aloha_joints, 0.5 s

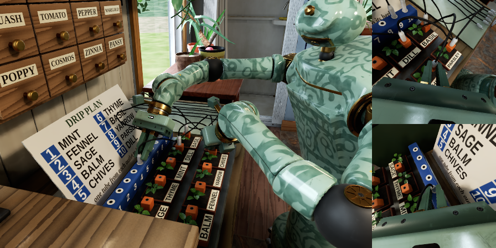R joints 114 10 -88 71 -110 57 -8, 725 84 62, 38 56 -73, 82 -57 -1, 12. L joints 106 48 -80 126 -107 62 -19, 514 42 59, 13 -67 -73, -98 -19 0, 11. Torso joints 85. Base. Camera 642 714 463, -6 -90 -44, -100 7 -1
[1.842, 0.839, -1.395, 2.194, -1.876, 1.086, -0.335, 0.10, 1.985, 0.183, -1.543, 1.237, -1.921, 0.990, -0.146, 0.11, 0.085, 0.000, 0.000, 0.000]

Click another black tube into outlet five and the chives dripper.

[1.837, 0.840, -1.395, 2.193, -1.876, 1.082, -0.337, 0.19, 1.982, 0.185, -1.540, 1.240, -1.923, 0.982, -0.143, 0.24, 0.086, 0.000, 0.000, 0.000]
